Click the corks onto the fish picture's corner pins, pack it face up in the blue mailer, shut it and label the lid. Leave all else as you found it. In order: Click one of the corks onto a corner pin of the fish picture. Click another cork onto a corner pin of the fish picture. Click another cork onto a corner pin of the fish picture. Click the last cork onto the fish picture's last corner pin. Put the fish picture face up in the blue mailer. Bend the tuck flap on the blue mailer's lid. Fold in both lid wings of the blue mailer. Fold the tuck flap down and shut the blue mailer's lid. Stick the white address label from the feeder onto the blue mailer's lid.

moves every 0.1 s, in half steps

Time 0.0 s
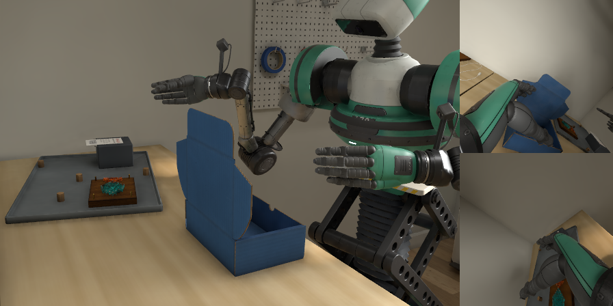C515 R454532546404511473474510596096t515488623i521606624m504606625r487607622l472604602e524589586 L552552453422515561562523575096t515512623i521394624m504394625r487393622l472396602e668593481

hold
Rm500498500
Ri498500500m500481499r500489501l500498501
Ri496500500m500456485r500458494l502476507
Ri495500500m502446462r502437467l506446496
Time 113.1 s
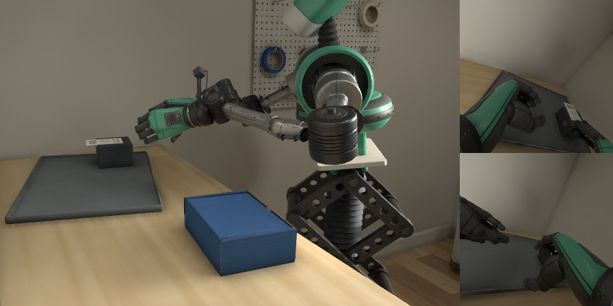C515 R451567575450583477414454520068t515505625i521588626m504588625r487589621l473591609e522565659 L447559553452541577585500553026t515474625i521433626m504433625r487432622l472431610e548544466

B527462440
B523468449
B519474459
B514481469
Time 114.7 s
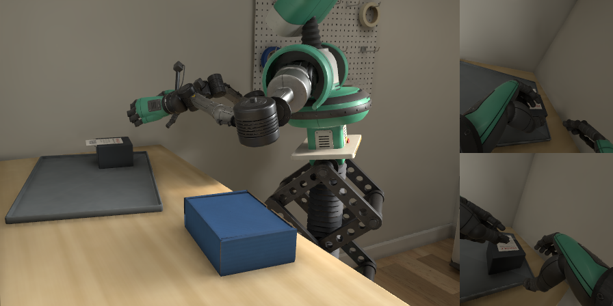C515 R443566620446583487419453536068t515505625i521588626m504588625r487589621l473591609e528565689 L435558599468541585593500536027t515475625i521432626m504434625r487432622l472431610e517544494

Lt500527501i496471501m502521471r502522478l505520489
Lt500532498i495469497m502518460r503527459l507529472
Lt500524496m501507469r500515456l505523458
Li498491497m501502481r501503470l501508466
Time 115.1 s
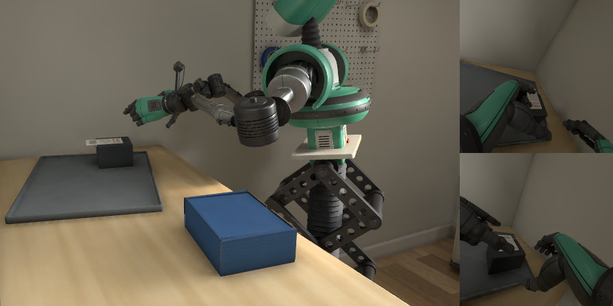C515 R443566620446583487419453536068t515505625i521588626m504588625r487589621l473591609e528565689 L435558599468541585593500536066t515507624i516397625m506456583r489461580l479461580e517544494

Lr500500490l500500480
Lm500500495r501500498
Lm500500498r500500498
L494494500500500497500t500491501i500504501r500499497
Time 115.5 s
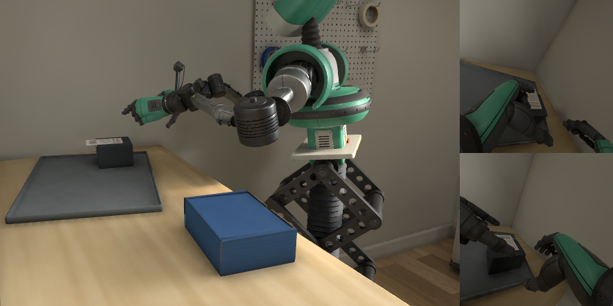C515 R443566620446583487419453536068t515505625i521588626m504588625r487589621l473591609e528565689 L435558599468541585593500536072t515512623i515395624m506456575r490460569l479461560e517544494

L480482498498502491500t500485501i500510501
L459470492496502483500t500485501i500512501r500500499
L437468488494504474500t500487500i500509499
L422472488494506468500t500487500i500510499
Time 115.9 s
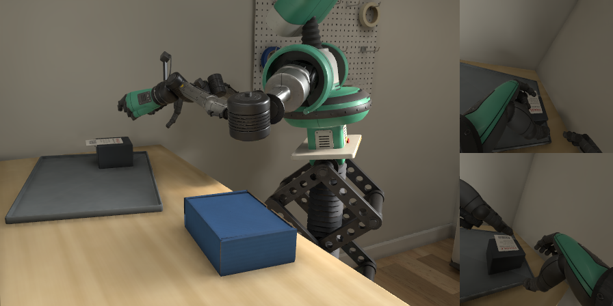C515 R443566620446583487419453536068t515505625i521588626m504588625r487589621l473591609e528565689 L429555598472545585593492535050t515497624i516408626m506457574r490460566l479461560e512543497

L409482491494508465500t500486500i500511500
L401492492494508465500t500488500i500513500
L399498491493508467500t500490500i500512500
L403506490491506468500t500492500i500512500
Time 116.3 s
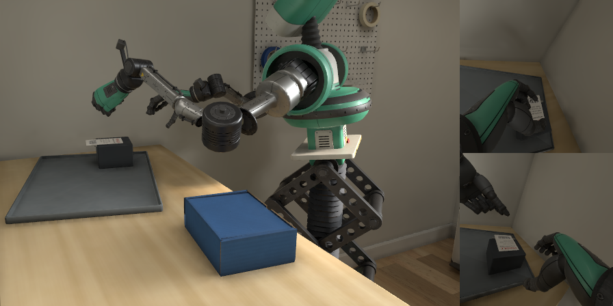C515 R443566620446583487419453536068t515505625i521588626m504588625r487589621l473591609e528565689 L407553595492555583590468530024t515480624i516424625m506457574r490460566l479461560e496551513

L413524490493506470500t500501500i500502500l500500499
L427546491494504474500t500502500i499500500
L441570492495502478500t500497500i499504500
L457580492496500483500t500495499i500506499m500500499
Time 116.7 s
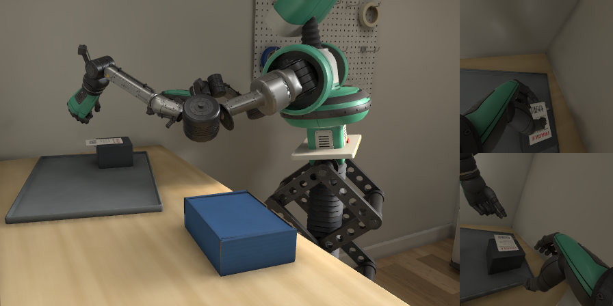C515 R443566620446583487419453536068t515505625i521588626m504588625r487589621l473591609e528565689 L393559595507559581584453527022t515479624i515428625m506457574r490460566l478461559e484550530

L471570493495500488500t500499500i500501500m500499500
L482548494496500493500t500499500i500501500m500499500
L492524496t501494499i501507499m500500499r500500499
Lt500498500i500502500m500501500r501500500
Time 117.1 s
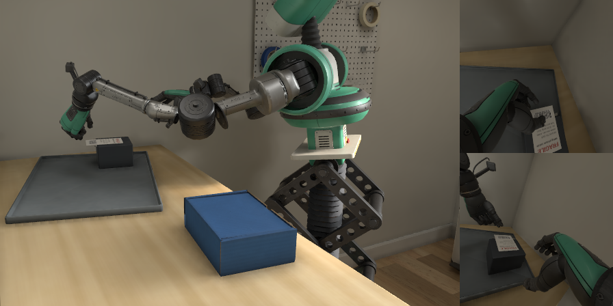C515 R443566620446583487419453536068t515505625i521588626m504588625r487589621l473591609e528565689 L388572594513560579580447527014t515474624i515433625m506456574r490460566l478461559e481550536

Lt500496499i500504499r500500499
Lt499502501i499497501m500500501r500500501
Ll500500501
hold
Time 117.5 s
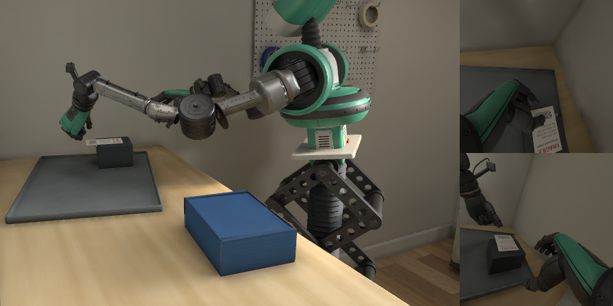C515 R443566620446583487419453536068t515505625i521588625m504588625r487589621l473591609e528565689 L388572594512560579580447528014t515474625i515433626m506457574r490460566l478461560e481550536

L503510503
L508526506
L509538508
L507542505500502500500
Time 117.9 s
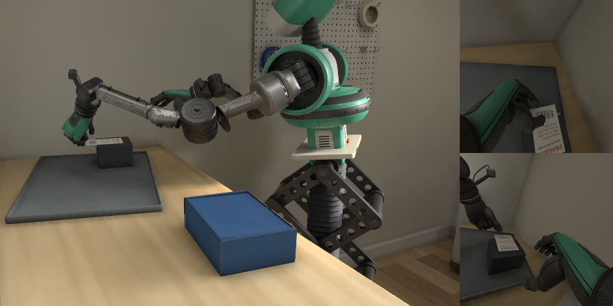C515 R443566620446583487419453536068t515505625i521588626m504588625r487589621l473591609e528565689 L389577595512560579580447528014t515474625i515433626m506457574r490460567l478461560e483552535

L505538503
L508530504
L511518504
L515506506
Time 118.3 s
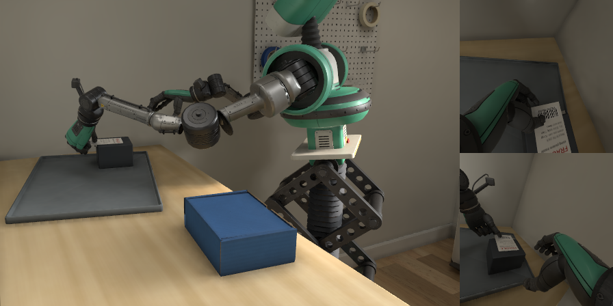C515 R443566620446583487419453536068t515505625i521588626m504588625r487589621l473591609e528565689 L391584596513560579580447527014t515474625i515433626m506457574r490460567l478461560e484556535

L517496504
L514486504t500497500i500503500
L510480502t500493500i500506500
L507476502i500507500
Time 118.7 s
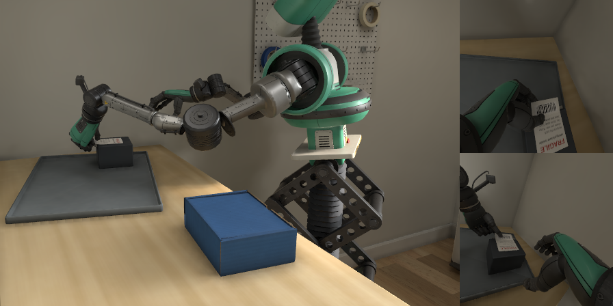C515 R443566620446583487419453536068t515505625i521588625m504588625r487589621l473591609e528565689 L393581596513560579580447527008t515470625i515437626m506457574r490460567l478461560e485556532

L503482500t500494500i501507500
L501492502t500495500i501507500
Lt500495500i501507500
Lt500495500i501507500
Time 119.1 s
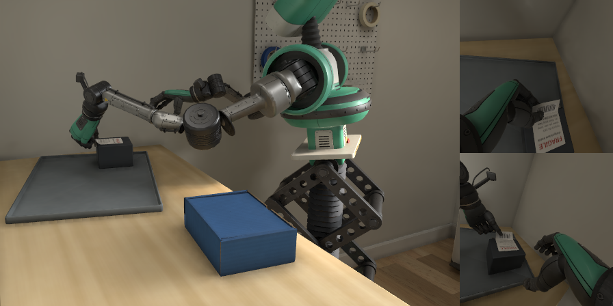C515 R443566620446583487419453536068t515505625i521588626m504588625r487589621l473591609e528565689 L393580596513560579580447527000t515463625i516445626m506457574r490460567l478461560e485556532

L500498500t500495500i501506499
Lt500494500
Lt501495498i501506498r500500499l501500499
Lt501491496i502510496m500500497r500500497l501500498
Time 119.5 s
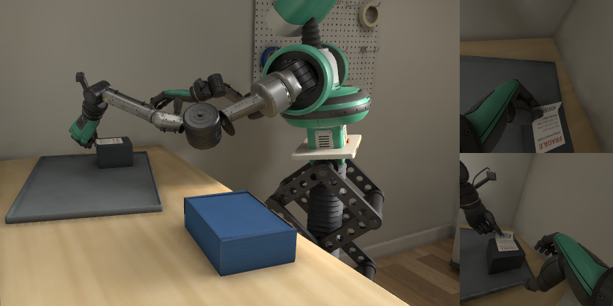C515 R443566620446583487419453536068t515505625i521588626m504588625r487589621l473591609e528565689 L393579596513560579580447527000t515461625i517449626m506457574r490460566l479461560e485555532

Lt501487495i502513495l501500497
Li501510496m500500497r500500497
Lt501486495i501507497m500500497r500500497l501500497
L506490500t501487496i501505498m500500497r500500497
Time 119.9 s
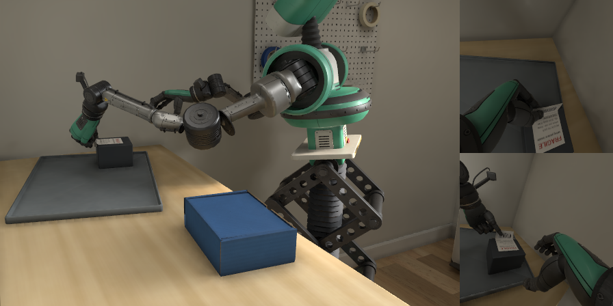C515 R443566620446583487419453536068t515505625i521588626m504588625r487589621l473591609e528565689 L394579597513560579580447527000t515463625i517452624m506456570r490460562l479461556e485555532

L514478504t501488496m500500497r500500497l500500498
L519464507i500504499m500500497r500500497l500500498
L525460508499500498500t502489497m500500497l500500498e501486483
L526460509m500500497r500499498l500499498
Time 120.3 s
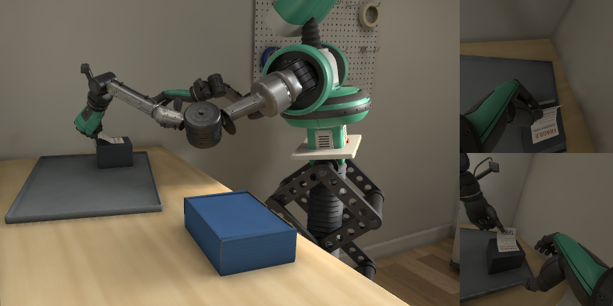C515 R443566620446583487419453536068t515505625i521588626m504588625r487589621l473591609e528565689 L397573598513560579580447527000t514462625i517452625m507456566r491460559l479461554e486554530

L525460511t502490497
L523458509m500499498l500499499
L522458508r499499499l500499499
L522458508
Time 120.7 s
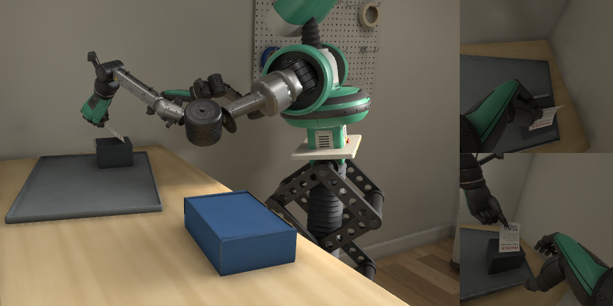C515 R443566620446583487419453536068t515505625i521588626m504588625r487589621l473591609e528565689 L403564600513560579580447528000t514462625i517451625m506456564r490459558l478459552e486552527

L521456506i501504499r499498499
L518458506
L515462506t503491497m500500501r500499500
L511476504t503491497i501506498
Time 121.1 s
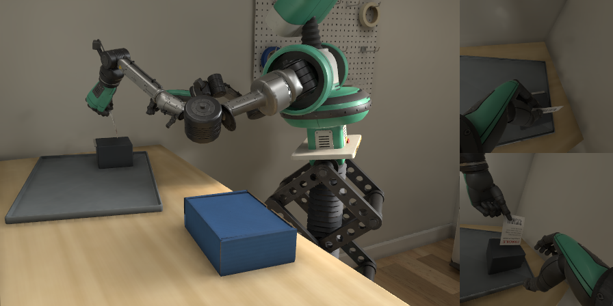C515 R443566620446583487419453536068t515505625i521588626m504588625r487589621l473591609e528565689 L406557601513560579580447528000t515461624i517450625m506455564r490458557l478459552e485550527

hold
hold
L500498500
hold
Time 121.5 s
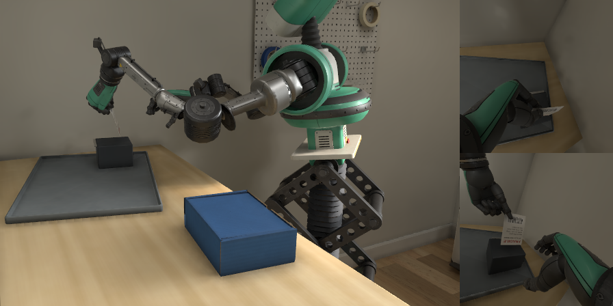C515 R443566620446583487419453536068t515505625i521588626m504588625r487589621l473591609e528566689 L406555601513560579580447527000t515461624i517450625m506455564r490458557l478459552e485550527

B498501503
B494504512
B488508523
B481512534
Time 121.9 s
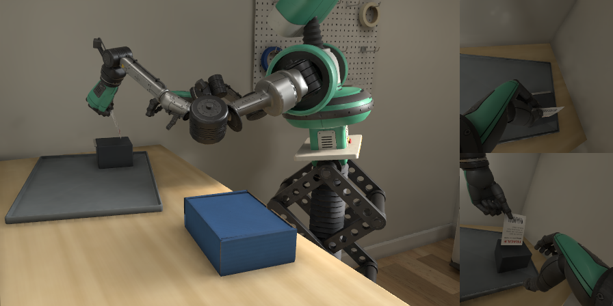C515 R444567614447583485418454534068t515505625i521588626m504588625r487589621l473591609e527566686 L408555594511561579579447530000t515461624i517450625m506455564r490458557l478459552e490549521

B475515544
B470517554
B466519562
B462521569
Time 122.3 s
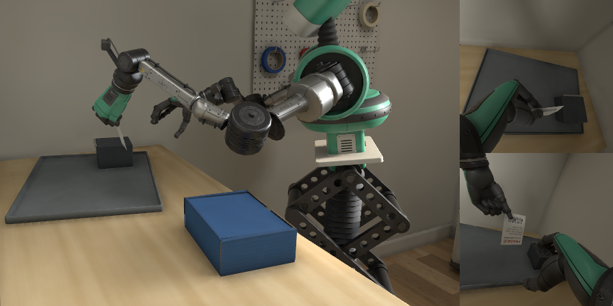C515 R454567583449583477414453521068t515505625i521588625m504588625r487589621l473591609e525565666 L421555557499560580574447542000t515461624i517450625m506455564r490458557l478459552e513549498

B459523574
B457524578
B455525580
B454525582
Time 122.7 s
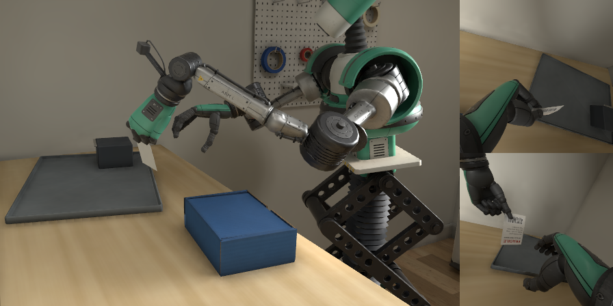C515 R480567535457583465412453498068t515505625i521588626m504588625r487589621l473591609e527565638 L456555502478560577561446559000t515461624i517450625m506455564r490458557l478459552e553549472

B455524581
B457524579
B459523574
B462522569
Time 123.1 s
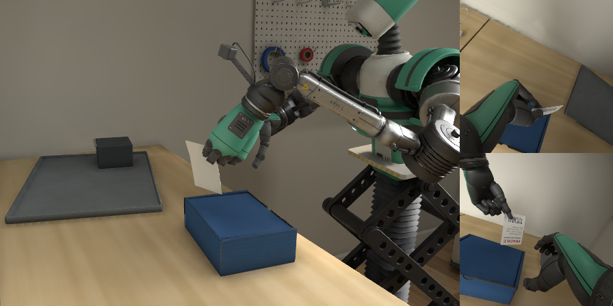C515 R514566500466583456414453479068t515505625i521588626m504588625r487589621l473591609e536565610 L497555462461560570546447571000t515461624i517450625m506455564r490458557l478459552e600549454

B465519562
L498498504498500500500 B470517555
L498500504 B475514545
B481512535
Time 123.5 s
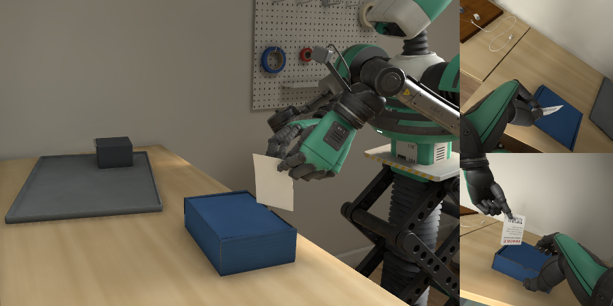C515 R540566481472583452419453466068t515505625i521588626m504588625r487589621l473591609e546565592 L530555441451560563535447577000t515461624i517450625m506455564r490458557l478459552e634549449

B487508524
Lt504491497 B494505513
hold
hold
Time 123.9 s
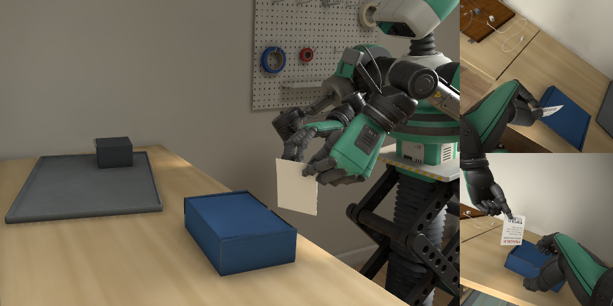C515 R546566477474583451420453463068t515505625i521588626m504588625r487589621l473591609e549565587 L537555437449560561532447579000t515461624i517450625m506455564r490458557l478459552e645550448

hold
hold
hold
L502498500
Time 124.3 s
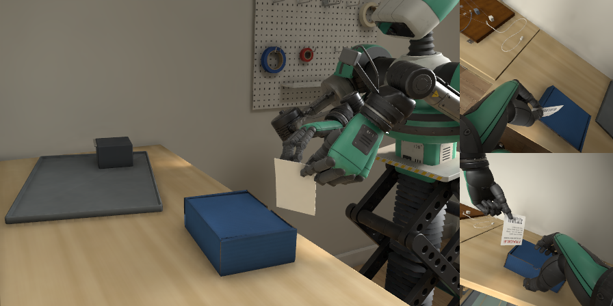C515 R546566477474583451420453463068t515505625i521588626m504588625r487589621l473591609e549565587 L536555437449561561532447579000t515461624i517450625m506455564r490458557l478459552e644550448

hold
hold
Rt500499500i500501500m500499500
Rt500496500i498505500m500489498r500493499l500498501
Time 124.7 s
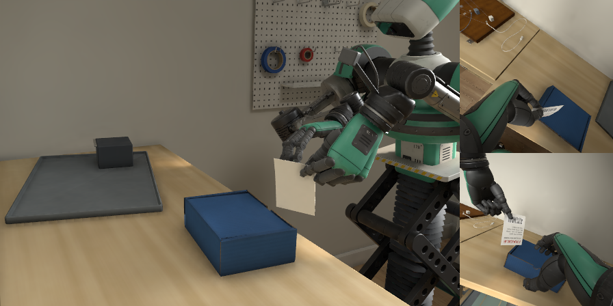C515 R545566477474583451420453463068t515505625i521589626m504587625r487589621l473591609e549566587 L536555437449561561532447579000t515461624i517450625m506455564r490458557l478459552e644550448

Rt500490500i496512500m501467481r501470489l502481502
Rt500485499i495514499m502461463r502454466l506456490
Rt500487498i496511498m502471460r502463451l507451463
Rm501488474r501484460l503472452
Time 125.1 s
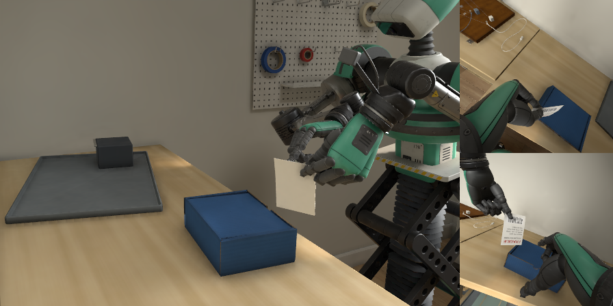C515 R545566477474583451420453463070t515489623i516605624m506545585r489540578l479538584e549566587 L536555437449561561532447579000t515461624i517450625m506455564r490458557l478459552e644550448

Rr501498480l500495467
Rt500499500m500499494l499503486 Lt503492497
Rm500500495r500500498 Lt503493497i501505498
Rr500500499l501500498 Lt503492497i500505498
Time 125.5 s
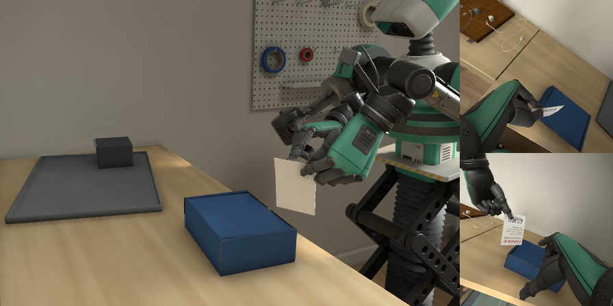C515 R546566477474583451420453463072t515487623i515605624m506543576r490540567l478539561e549565587 L536555437449561561532447579000t515462624i518451625m506455564r490458557l478459552e644550448

R498498502t500507502i500498501l501500498 L500498502t503492497
R485486506499500494500t500512502i500493502 L495490509500492500500t504490498
R464472511496498485500t500511501i500489501 L489478521502482498500
R432468520494498475500t500511500i500488501 L481470533505472497500
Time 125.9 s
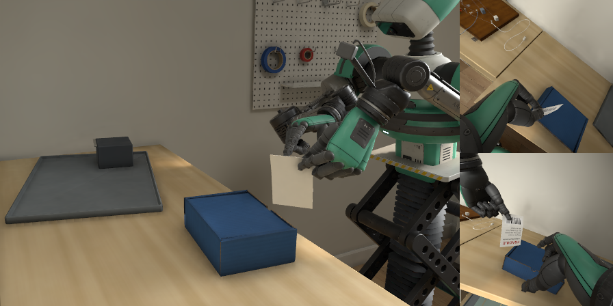C515 R541563479481584449417459463055t515500625i515595626m506543574r490540566l479539559e548565589 L535552440445560558525446580000t516462625i517452625m506455564r490458557l478459552e643549448

R407474528493498469500t500509500i500489500 L471470546505466497500
R392486534493498467500t500510500i500489500e478488549 L463480557505462497500
R388494533493498469500t500511500i500489500e479488547 L460494563505462497500
R388500533493498469500t500509500i500489500e484488540 L458498562505462497500
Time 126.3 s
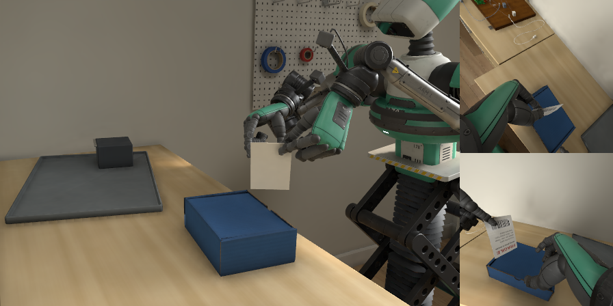C515 R519560485502583445410478464035t515512625i515581626m506543574r490540566l479539559e544563598 L526549451432560543501443582000t516462625i517452625m506455564r490458557l478459552e635548450

R390510532493498469500t500509500i500489500 L458500564505462497500
R400532529493498469500t500508500i500488500 L458498564505462497500
R417560526492498472500t500509500i500487500 L460506565507462497500
R442566519495498479500t500510500i500491500 L463522559507462497500
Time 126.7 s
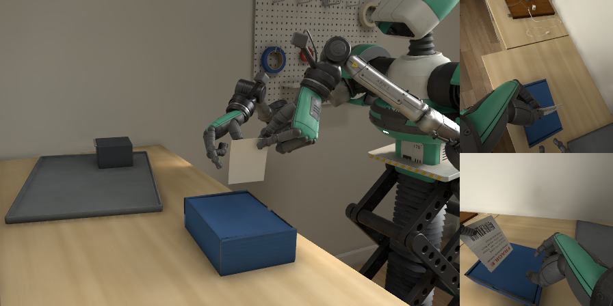C515 R500569491520578441407496463017t515523625i515566626m506543574r490540566l479539559e543562603 L517550464424560525478440577000t516462625i517452625m506455564r490458557l478459552e622548457

R464554511496500485500t500511499i500493499 L465540553505462497500t503490496
R485530504t500505498i500493498r500500499 L473548542505468497500
Rt500501500i500498500r500501500 L481546529502474498500
Rt500499500r500501500 L492528515
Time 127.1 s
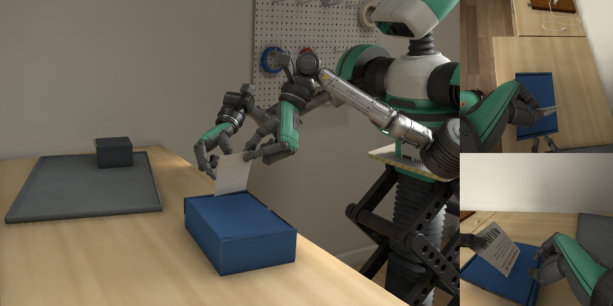C515 R497574492524576440407500463007t515529624i516561625m506543574r490540566l479539559e544564603 L512559471421561509461439569000t516463625i517452625m506455564r490458557l478459552e613551465

Rt500508498i501494498m500501498r500500499l500500499 L499510504500494500500e498498502
Rt500503500i499500500m500501500r500499500l500500501
R500500500t500504499i500495499m501500500l501500500
Rt500497501i500504501m500500501r500500501l500500501 L500500500502502500500
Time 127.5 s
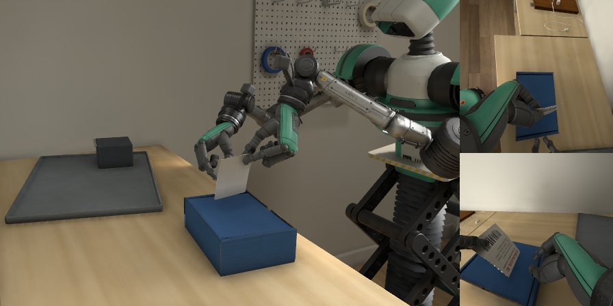C515 R497574492524577440407500463001t515534623i516557625m506544574r490540566l479539559e544564603 L512560471421561508460439568000t516463625i517452624m506455564r490458557l478459552e613551465

Rt500499501i500503501 L496506497501506504500
L495514495498510510500
L495520493498512512500
L497524493498510510500
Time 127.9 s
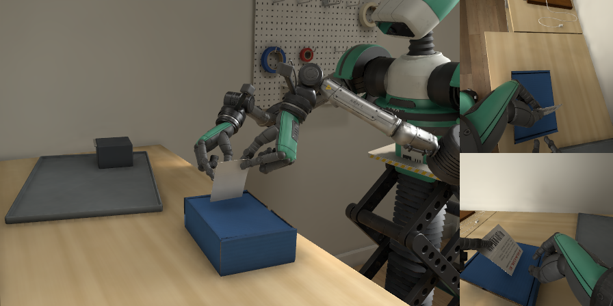C515 R497574492524577440407500463005t515533624i516561626m506544574r490540566l478539560e544564603 L511563471418556514469437571000t516463625i517452624m506455564r490458557l478459552e616554464

L501526492499504506500
R500500498 L504528488
R504504486 L509528481
R508508473 L512530474t502489497i500503499
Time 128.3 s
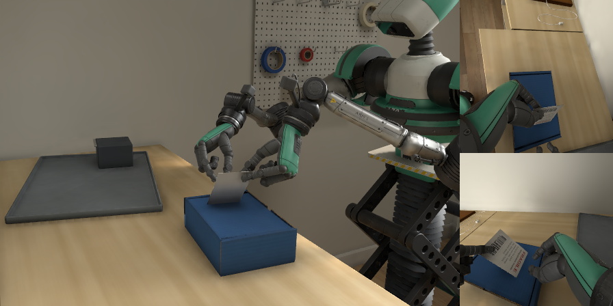C515 R497575491524577440407500463005t515533624i516561626m506544574r490540566l478539560e544564602 L511568468418555514470437571000t516463624i517452625m506455564r490458557l478459552e620557462

R510514463 L512530472
R510516459500498500500 L512530474
R510516459 L512532476
R512516459 L509530479e522506489
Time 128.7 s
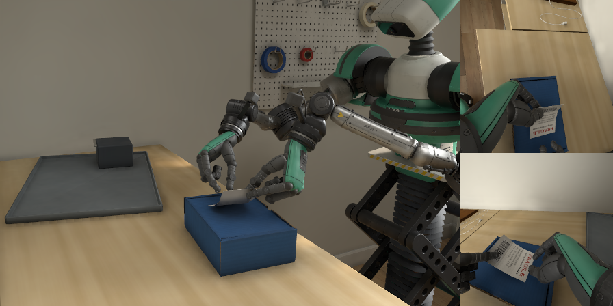C515 R499578481525577441408500461005t515533624i516561626m506544574r490540566l478539560e545564596 L514576462418555515470437571000t516461625i517451625m506455564r490458557l478459552e625560461

R512516459 L509530481
R512516461 L506528485
R509518471 L506518489
R504522484 L503506496
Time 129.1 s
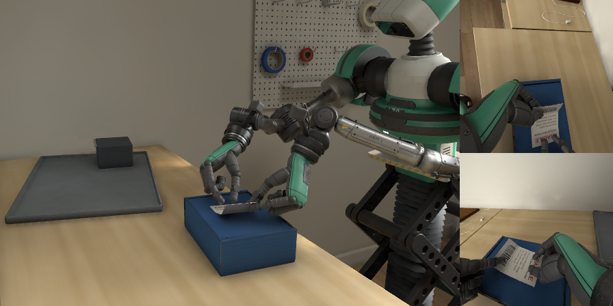C515 R501582474525577441408500462005t515533624i516561626m506544574r490540566l478539560e547564589 L515580459418555515470436571000t516461625i517451625m506455564r490458557l478459552e628561459

R501524496
R500522500
R502520500i499501500
R502520500502500498500
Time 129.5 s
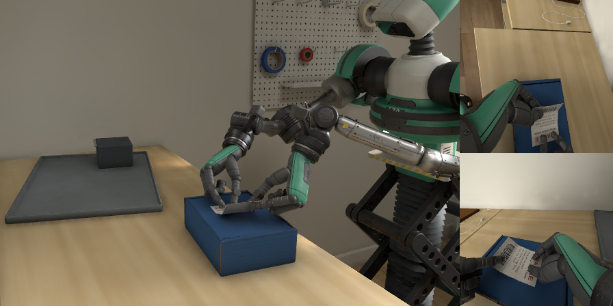C515 R501584474524576439408499462004t516533624i516560625m506544574r490540566l478539560e548565588 L515580460418555514470437571000t516461624i517450625m506455564r490458557l478459552e628561459

Rt499499500
Rt498499500
Ri498502500
hold
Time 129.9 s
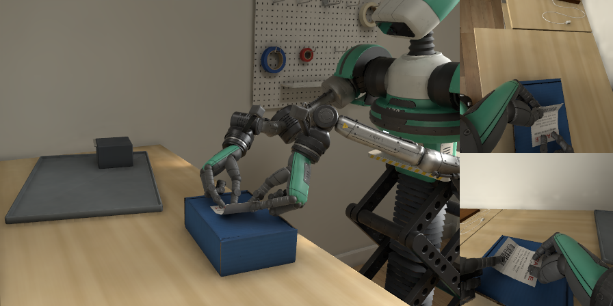C515 R501584474524576439408499462005t516533624i516561625m506544574r490540566l478539560e548565589 L515580459418555514470437571000t516461624i517450625m506455564r490458557l478459552e628561459

L498502498
Rt498499500 L496502497
hold
hold
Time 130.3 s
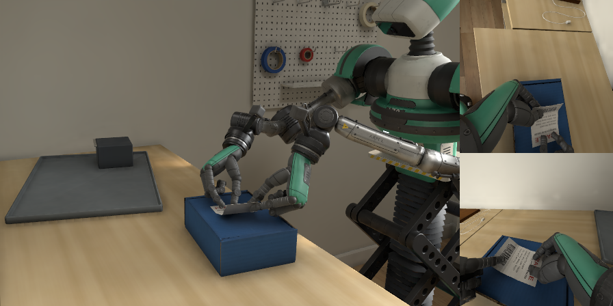C515 R501584474524576439408498462005t516533624i516561625m506544574r490540566l478539560e548565588 L515580459418555514470437571000t516461624i517450625m506455564r490458557l478459552e628561459

Ri498502501 Lt501492498
Rt497499500 Lt500497499i500501499
Ri498503501 L498500498t500501500i500499500
R500520502t497499500
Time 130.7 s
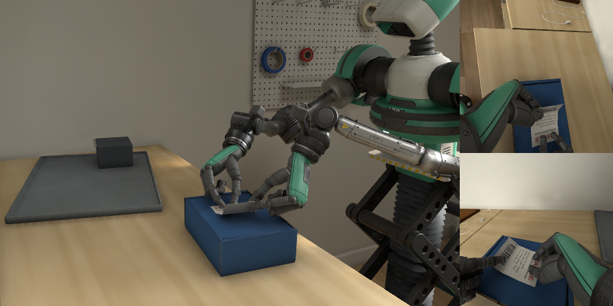C515 R501584474524576439408498462005t515533624i515560625m506544574r490540566l478539560e548565588 L515580459418555514470437571000t515463625i517451625m506455564r490458557l478459552e628561459

Lt500501500i499497501
Lt500501499i499496501
Lt501504499i499492501m500500501r500500501l500500501
Ri498504501 Lt500510500i498482500m500501505r500500503
